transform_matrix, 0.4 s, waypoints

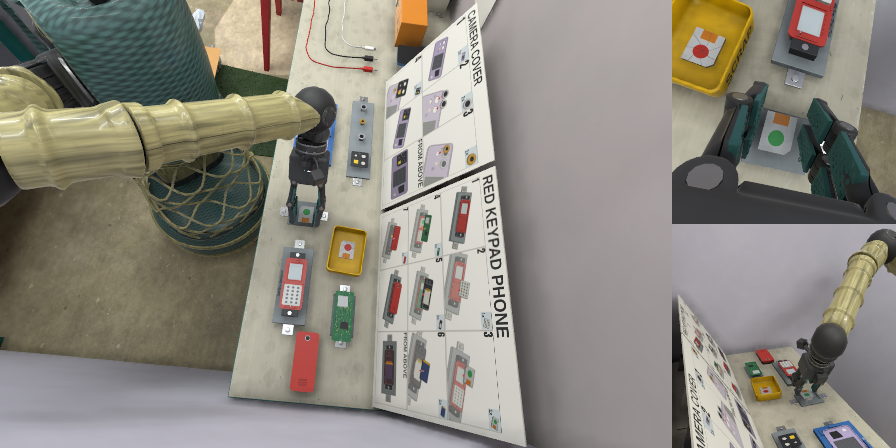R 619 103 45, 41 -40 -82, -70 -72 0, 43. Camera 864 -76 738, -24 29 -93, 62 78 8
matrix: 0.589 -0.695 0.412 0.619 -0.570 -0.719 -0.397 0.103 0.572 -0.001 -0.820 0.045; gripper: 0.043

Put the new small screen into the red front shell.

matrix: 0.589 -0.695 0.412 0.618 -0.565 -0.719 -0.405 0.102 0.578 0.005 -0.816 0.043; gripper: 0.029
